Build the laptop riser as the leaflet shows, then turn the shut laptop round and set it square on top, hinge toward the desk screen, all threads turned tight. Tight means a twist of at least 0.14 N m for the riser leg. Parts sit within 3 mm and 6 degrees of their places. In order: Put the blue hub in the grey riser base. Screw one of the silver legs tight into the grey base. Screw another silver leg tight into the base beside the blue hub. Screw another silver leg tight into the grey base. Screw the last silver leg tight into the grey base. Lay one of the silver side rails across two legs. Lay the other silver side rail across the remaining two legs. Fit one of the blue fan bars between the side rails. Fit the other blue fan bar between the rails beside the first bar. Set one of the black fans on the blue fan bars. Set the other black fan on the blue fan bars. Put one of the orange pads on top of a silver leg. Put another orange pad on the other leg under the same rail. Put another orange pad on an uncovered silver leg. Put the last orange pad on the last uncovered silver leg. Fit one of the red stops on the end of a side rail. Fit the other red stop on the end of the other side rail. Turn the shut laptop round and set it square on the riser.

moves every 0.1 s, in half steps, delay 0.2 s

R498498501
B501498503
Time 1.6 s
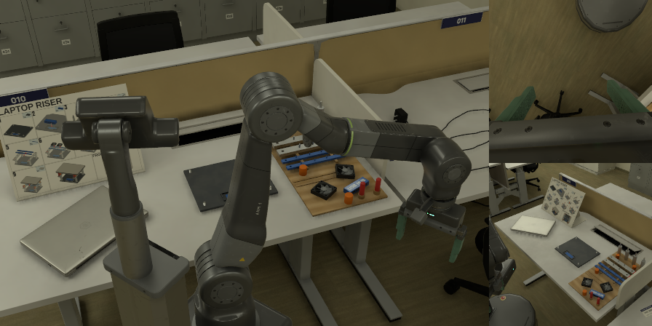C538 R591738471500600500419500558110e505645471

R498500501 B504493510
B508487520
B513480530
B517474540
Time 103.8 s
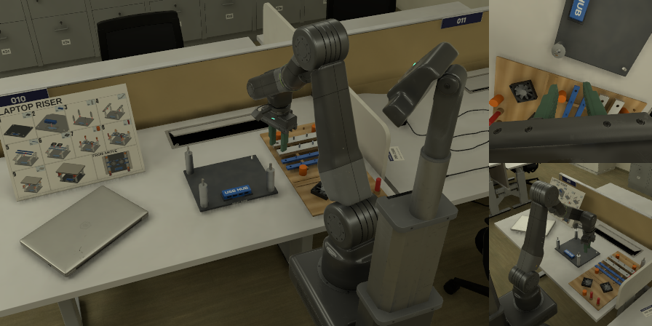C538 R517773615499600500432500573037e537653550

R546498583502398499500
R546498583502396499500
R547498580502396499500
R547500580502398499500
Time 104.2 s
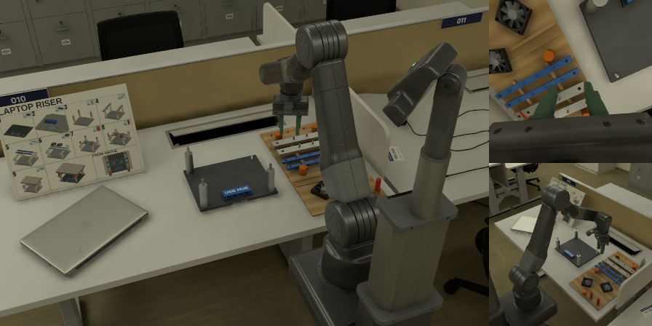C538 R529773636499600500400499497040e539659562

R546500583502398499500
R546500583502398499500
R544500579502404499500
R538502569502426499500
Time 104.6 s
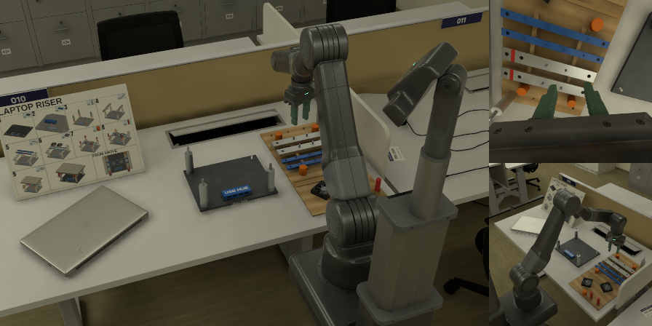C538 R538773654499600500430500429040e542667574

R534502559499452498500
R531504557499476498500
R532508558
R532510558
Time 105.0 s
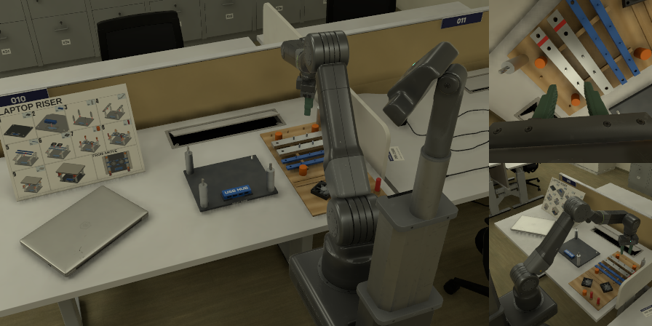C538 R547773670500600499478499403040e545676585

R534510558
R531508557
R531508557
R529508551
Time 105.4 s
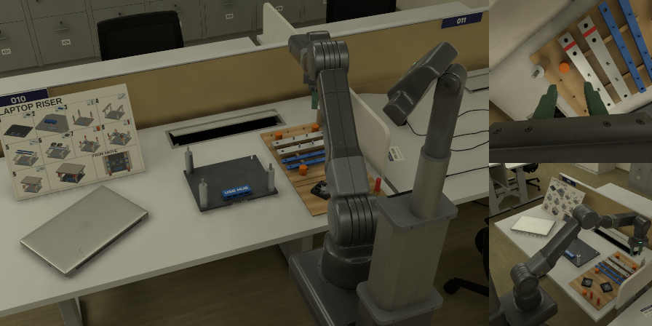C538 R554775683500600499481499402040e548688595

R523508542
R514502525
hold
hold
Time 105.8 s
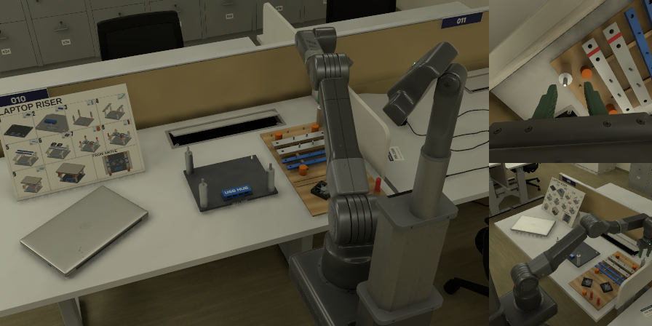C538 R560777694500600499481499402040e551701604

hold
hold
hold
R497498497
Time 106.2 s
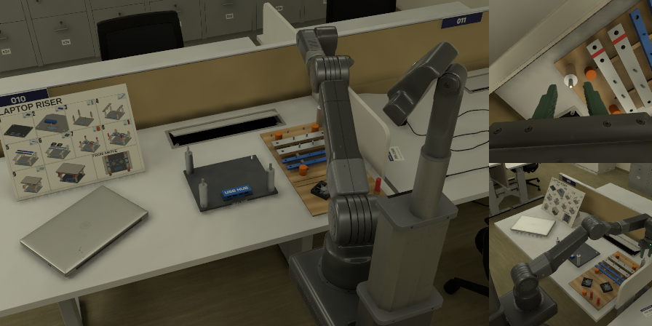C538 R561778695500600499481500402040e552703605

R496498495
hold
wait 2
R499522498
R499546498
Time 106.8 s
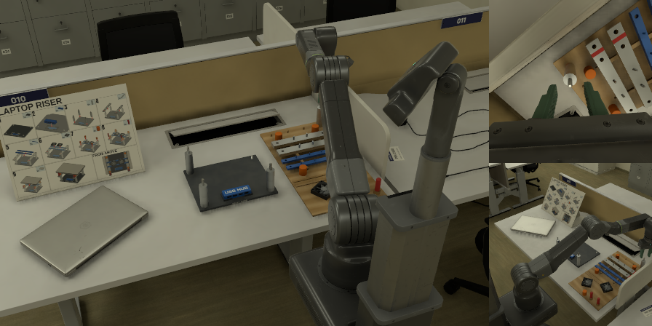C538 R560778695500600500481500402040e551703604

R499566498
R499570496
R499562496503500501500
R499544498503500501476
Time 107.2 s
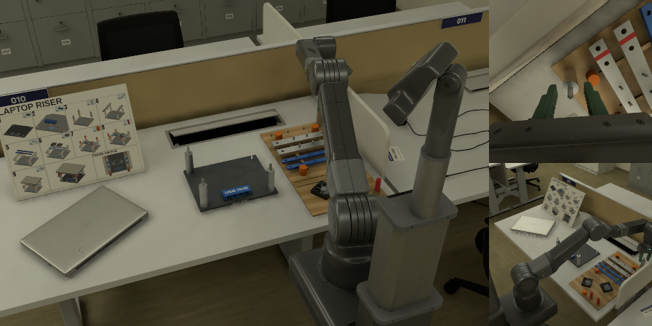C538 R560786695500600499481499402040e551706606

R499522498
R499508498
hold
hold
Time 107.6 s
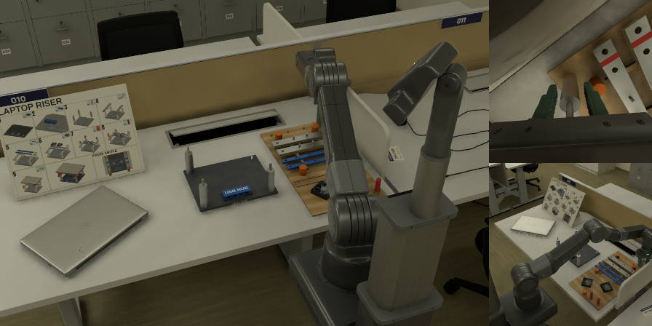C538 R560797695500600500481500402040e551709607

hold
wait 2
R497472497500490500500
R490446491500476500500
R464436469500450500500
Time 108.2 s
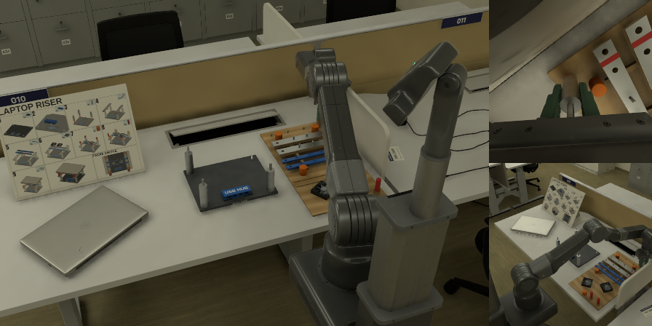C538 R560797695500600500481500402025e551709607

R435446446499426498500
R412460431499414498500
R405472424500414500500
R402482423500414500500
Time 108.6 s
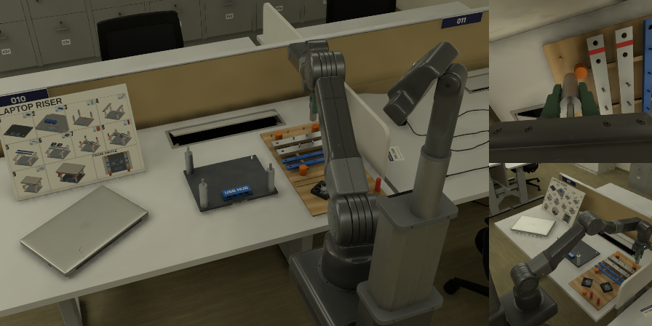C538 R551785688500600500524500403025e548698601

R402488423500414500500
R402494421500416500500
R404496420500416500500
R404498422498414501500
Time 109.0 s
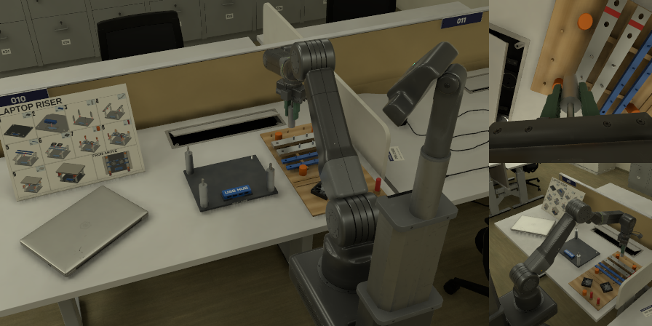C538 R530782671500600500577500437025e537683590

R402498423498414501500
R405498424500418500500
R412500430500424500500
R437508450499444503500
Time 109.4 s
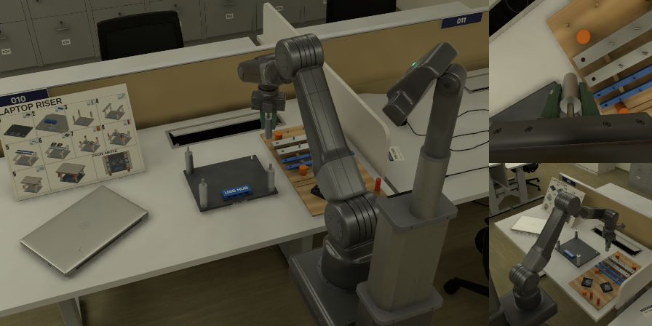C538 R509782655500600500600500495025e528675579

R465518471499468503500
R488514485500486500500
R498504494500496500500
hold
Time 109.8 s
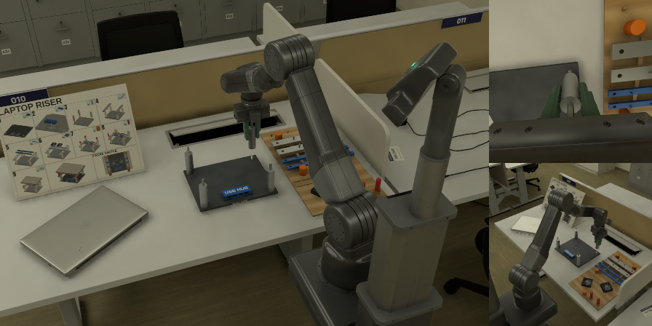C538 R497785645500600500595500530025e521673573

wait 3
R502498499
R504498500
hold
hold
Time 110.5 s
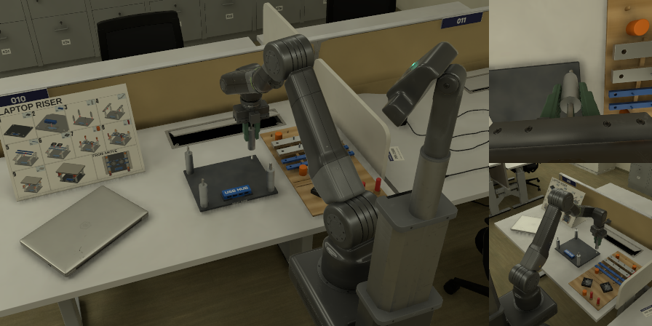C538 R497785645500600500595500531025e521673573

hold
R501520497
R501542497
R499542498
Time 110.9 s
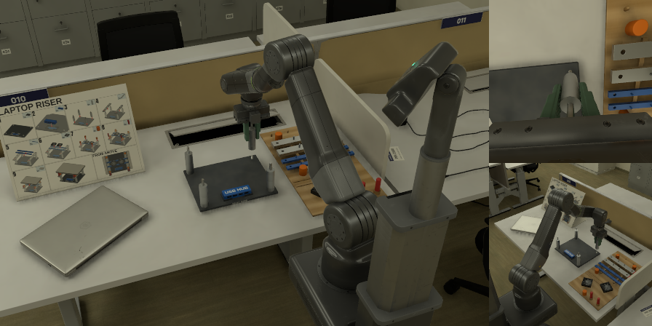C538 R497785645500600500595500531025e521673573

R500526500
R501518497
R501514497
R502508499
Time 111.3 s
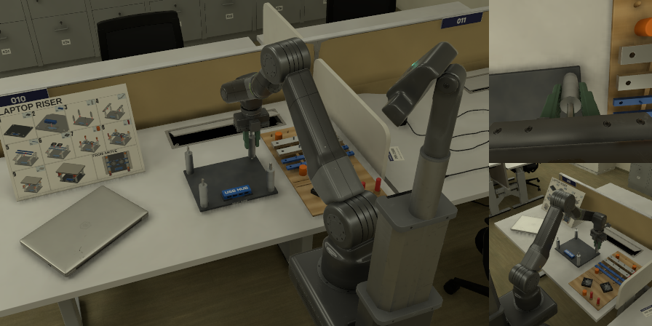C538 R497794645500600500595500531025e519677576

hold
hold
R501500497500546500500
R501502497500592500500
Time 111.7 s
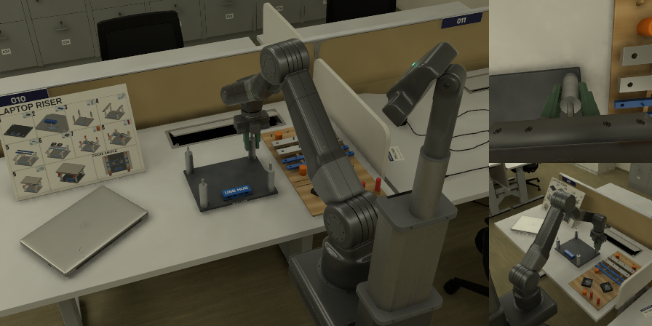C538 R497795645500600500595500531025e518678577

R501502497501610502500
R501502497500612500500
R501502497500614500500
R501502497501614502500
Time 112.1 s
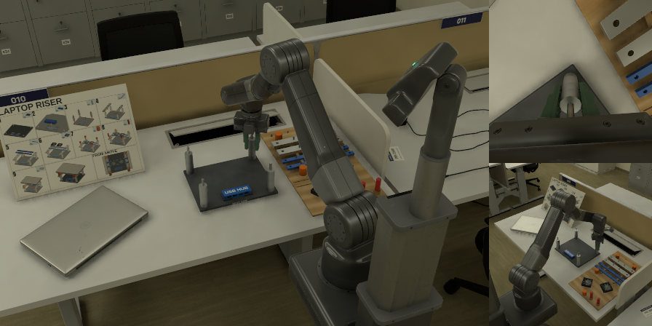C538 R497795645500600500598500478025e518678577

R499502498500612500500
R499502498500612500500
R499502498501614502500
R501502497500614500500
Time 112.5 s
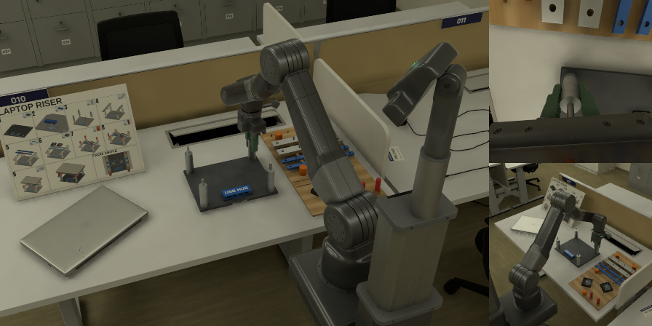C538 R497795645500600500540500408025e518678577

R500502500500612500500
R499502498500612500500
R499502498500614500500
R500502500500614500500
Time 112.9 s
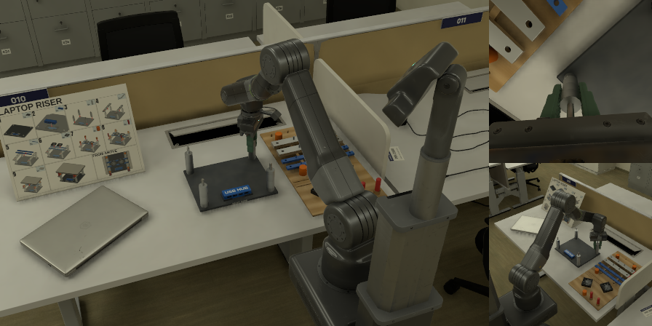C538 R497795645500600500459500409025e518678577

R502502499500612500500
R502502499500612500500
R499502498500612500500
R499502498500614500500
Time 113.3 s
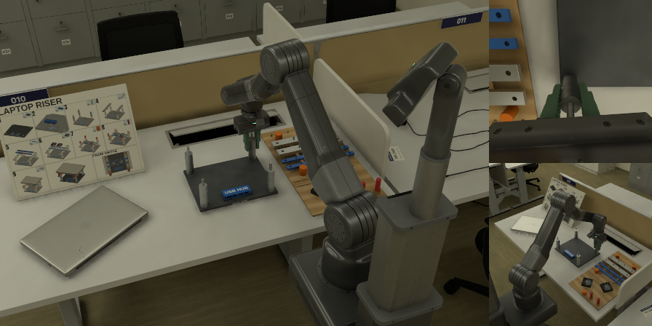C538 R497795645500600500405500470025e518678577

R499502498500614500500
R502502499500612500500
R502502499500612500500
R502502499500614500500
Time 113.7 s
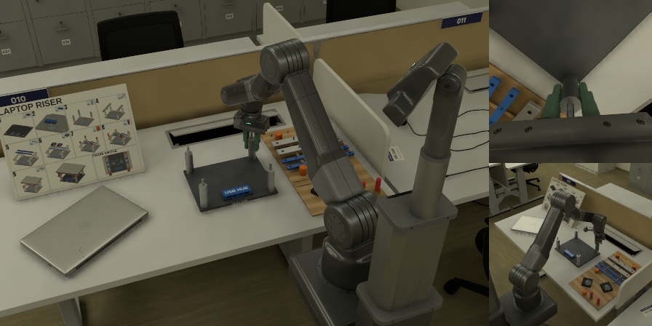C538 R497795645500600500414500551025e518678577

R501502497500614500500
R501502497500612500500
R501502497500612500500
R501502497500612500500
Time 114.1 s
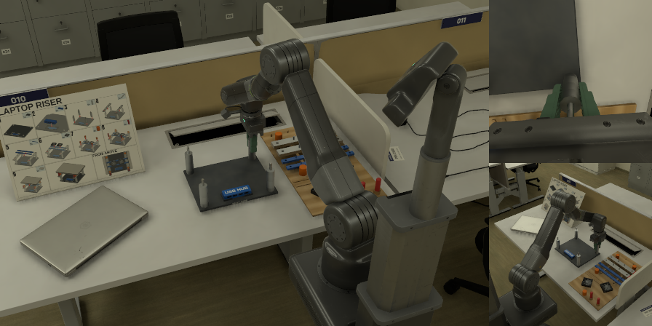C538 R497795645500600500480500598025e518678577

R501502497500612500500
R501502497500606500510
R501502497500564500509
R501502497500512500500
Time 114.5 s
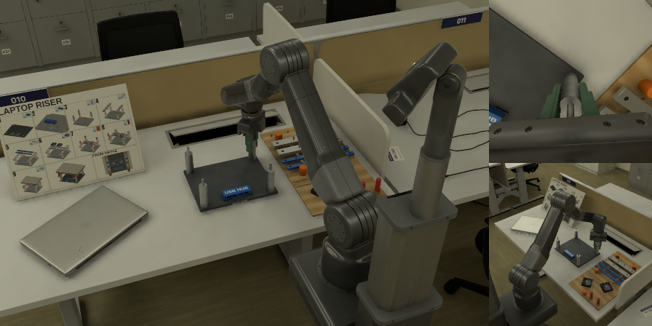C538 R497795645500600500558500581025e518678577

R502500499500454500500
R502498499500412500500
R502498499500392500500
R499498498500388500500
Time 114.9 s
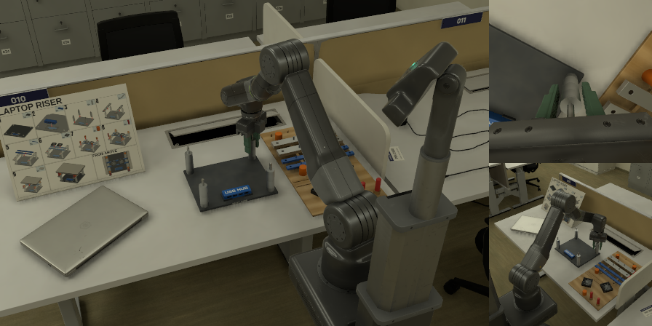C538 R497796645500600500554500584034e518678577

R499498498500388500500
R502498499500388500500
R502500499500388500500
R502500499500388500500
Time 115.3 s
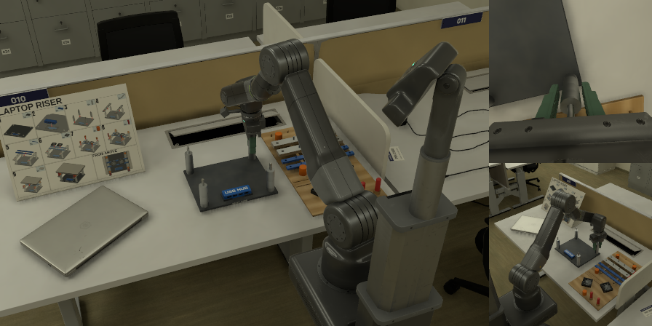C538 R497796645500600500474500597034e518678577

R501498497500388500500
R501498497500388500500
R502498499500390500500
R502498499500390500500
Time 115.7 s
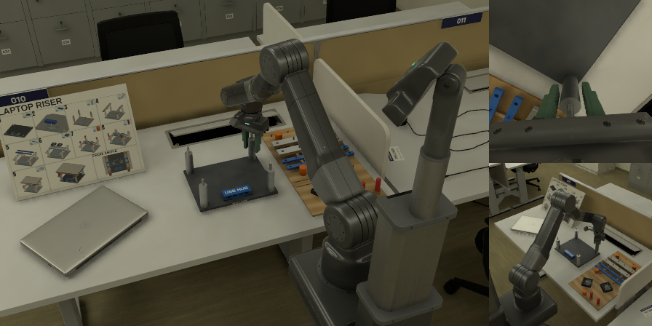C538 R497796645500600500411500546034e518678577

R502498499500388500500
R501498497500388500500
R501500497500388500500
R501500497500388500500
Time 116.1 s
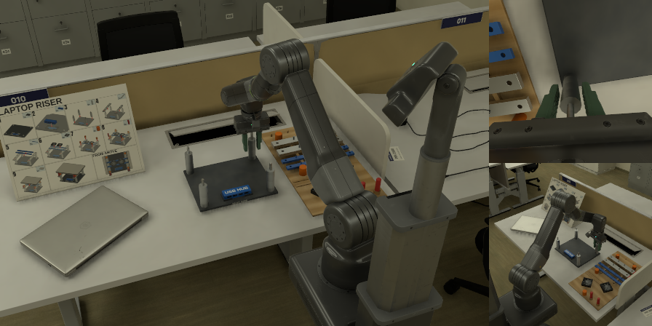C538 R497796645500600500406500466034e518678577

R500498500500388500500
R500498500500388500500
R502498499500388500500
R501498497502390499500
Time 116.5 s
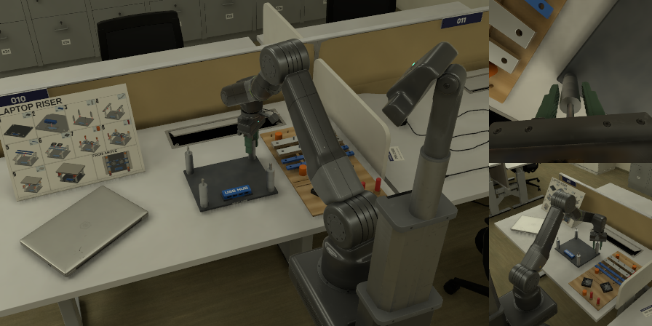C538 R497796645500600500462500408034e518678577

R501498497502390499500
R501498497500388500500
R502498499500388500500
R502500499500388500500
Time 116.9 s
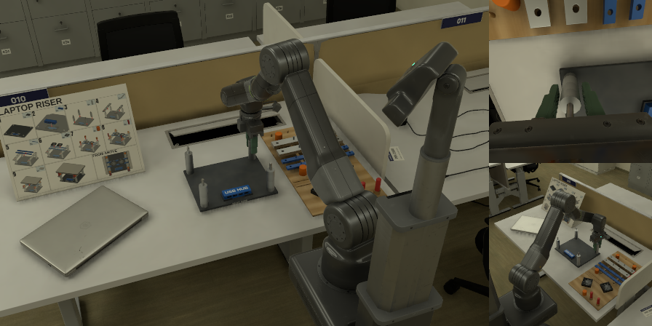C538 R497796645500600500542500409034e518678577

R502500499500388500500
R502498499500388500500
R501498497500388500500
R501498497500396500483
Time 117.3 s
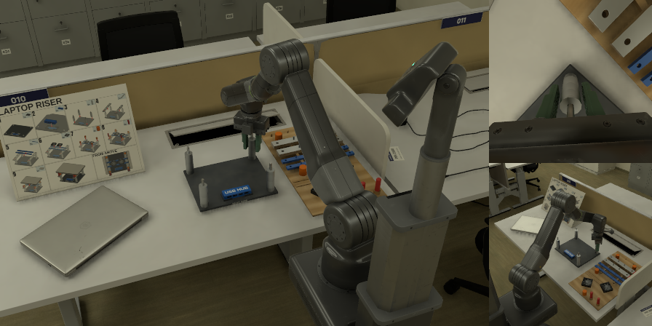C538 R497796645500600500595500470034e518678577

R500498500500432500500
R500498500501472502500
R501498497501492502500
hold
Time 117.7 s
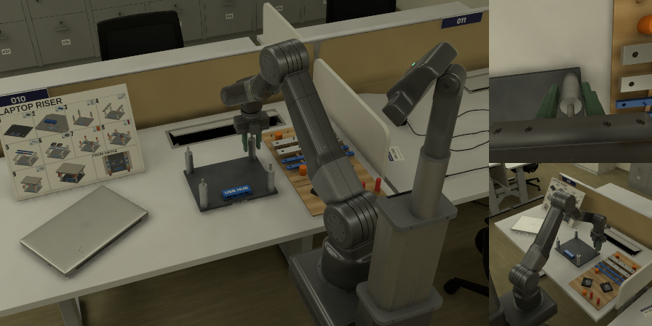C538 R497796645500600500595500530034e518678577

hold
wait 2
R501498497500546500500
R501498497500594500500
R501498497500612500500
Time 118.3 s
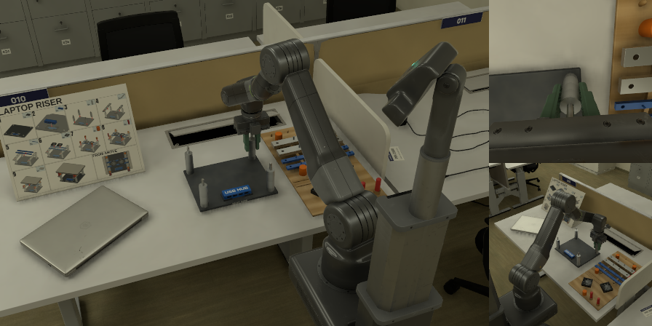C538 R497796645500600500595500532025e518678577

R501498497500612500500
R501498497500612500500
R501498497500614500500
R501498497500614500500
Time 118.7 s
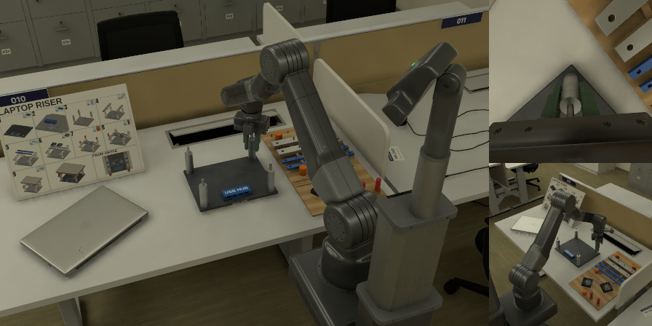C538 R497796645500600500591500459025e518678577

R501498497500612500500
R501498497500612500500
R499498498500612500500
R499498498500612500500
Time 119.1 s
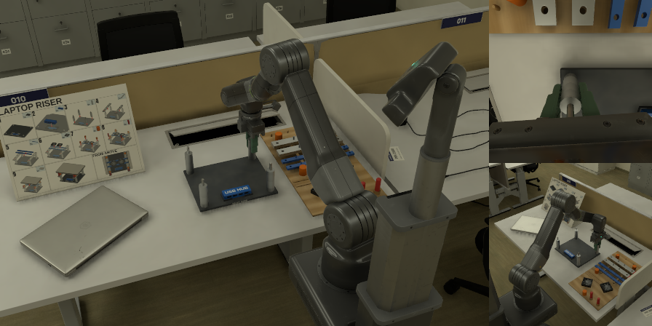C538 R497796645500600500531500405025e518678577

R499498498501614502500
R499498498501614502500
R500498500501612502500
R500498500501612502500
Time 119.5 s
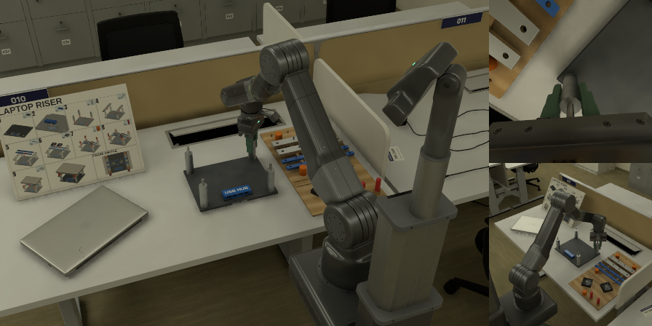C538 R497796645500600500450500414025e518678577

R500498500501612502500
R500498500501612502500
R500498500501614502500
R500498500501614502500
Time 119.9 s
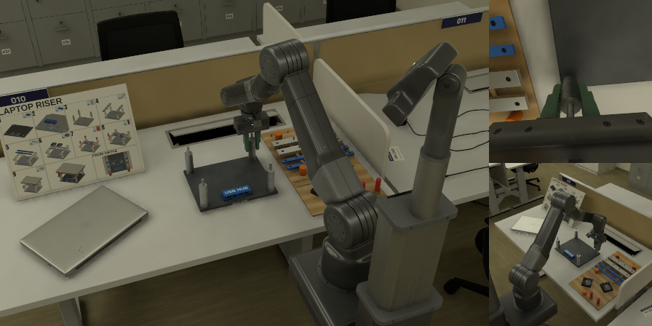C538 R497796645500600500402500479025e518678577

R500498500501612502500
R502498499501612502500
R502498499502612499500
R502498499502612499500
